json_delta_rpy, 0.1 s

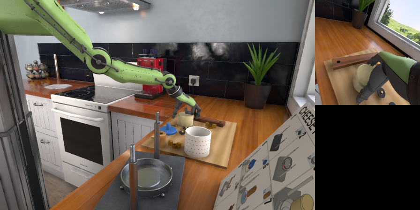R 678 -94 56, 3 20 -98, 99 -16 0, 96, tips 15 -10 124, 24 104 125, 6 104 126, -10 40 66. Base. Camera 323 -895 373, 25 92 -29, 97 -26 1

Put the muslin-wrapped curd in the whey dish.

{"arm": {"position": {"x": 0.6, "y": 0.0, "z": 0.1}}}
